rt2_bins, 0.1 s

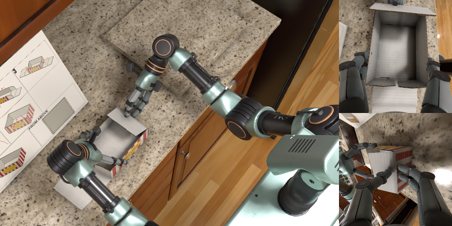R 587 -102 989, -3 72 -69, 3 -69 -72, 14, tips 0 -17 146, 12 14 146, -12 15 147. L 573 37 970, 2 -59 -81, -100 -5 1, 119, tips 0 76 145, 12 -59 148, -12 -61 150. Base. Camera 87 456 2425, 25 -39 -89, -77 -63 6

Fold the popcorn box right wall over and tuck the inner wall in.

0 128 128 128 128 128 128 223 128 128 128 128 128 128 128 128 128 128 128 128 128 128 128 46 128 128 128 128 128 128 128 128 128 128 128 128
